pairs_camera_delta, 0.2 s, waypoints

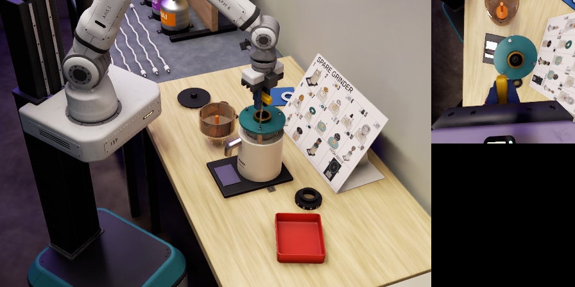R 127 -112 1743, 0 77 64, 80 -39 46, 16. Base. Camera 1343, 0 -76 -64

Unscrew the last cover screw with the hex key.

position x=+1 y=+0 z=+0 rotation rx=+0.0 ry=+21.0 rz=+17.7 grip=-16 | base forward=+0 left=+0 turn_left=+0.0
